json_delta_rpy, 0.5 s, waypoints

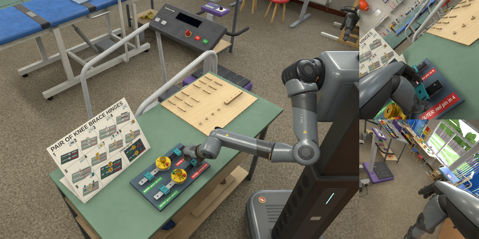R 471 -154 476, 0 -1 -100, 94 -34 0, 96, tips 17 -13 122, 29 106 123, 6 107 125, -18 107 121. L 0 605 69, 1 0 -100, -72 -70 -1, 43, tips 16 -13 124, 26 -73 124, 6 -72 125, -14 -43 57. Base. Camera -823 680 1142, 72 -1 -70, -1 -100 0

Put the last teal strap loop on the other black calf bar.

{"right": {"position": {"x": 0.1, "y": 0.3, "z": 0.0}}, "left": {"position": {"x": 1.3, "y": 0.9, "z": -9.8}, "rotation": {"roll": 0.5, "pitch": 0.5, "yaw": 0.0}, "grip": 0.29, "thumb": {"thumb_x": 1.2, "thumb_y": -17.2, "thumb_z": -2.1}, "index": {"index_x": -1.0, "index_y": 8.4, "index_z": -1.6}, "middle": {"middle_x": 0.0, "middle_y": 9.3, "middle_z": -2.5}, "ring": {"ring_x": 0.1, "ring_y": 0.0, "ring_z": -0.1}}}
